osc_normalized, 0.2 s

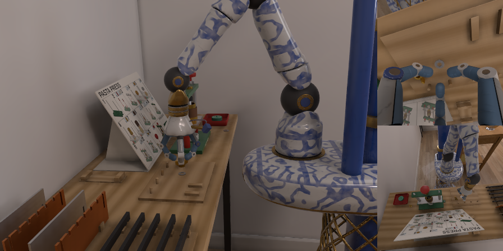R 417 91 850, 1 0 -100, 73 68 1, 30, tips 0 -23 133, 19 11 133, -20 12 132. Base. Camera 207 1108 1273, 17 -94 -29, -99 -16 -5

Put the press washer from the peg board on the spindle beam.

[0.003, -0.003, -0.065, 0.000, 0.000, 0.000, 0.58, 0.000, 0.000, 0.000, 0.000, 0.000, 0.000, 0.000, 0.000, 0.000, 0.000, 0.000, 0.000]
